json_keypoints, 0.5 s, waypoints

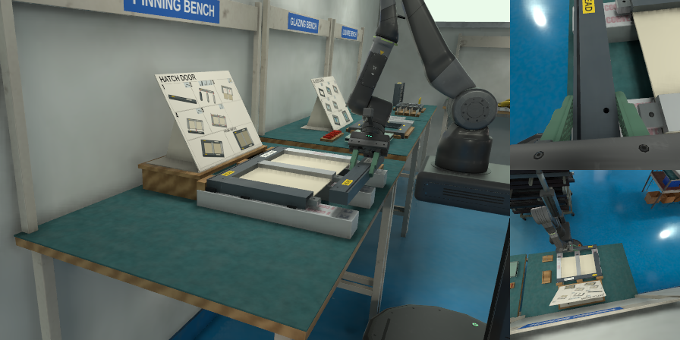R 312 207 882, 0 74 -68, 100 0 -1, 45. Base. Camera 86 1376 1202, 42 -87 -28, -90 -44 4
{"arm": {"points": [312.8, 118.4, 963.5, 279.8, 206.5, 882.3, 344.7, 206.6, 882.0]}, "base": [0.0, 0.0, 0.000]}

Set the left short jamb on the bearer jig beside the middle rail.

{"arm": {"points": [315.7, 118.0, 947.2, 287.7, 205.8, 865.7, 342.2, 206.0, 865.4]}, "base": [0.0, 0.1, 0.000]}
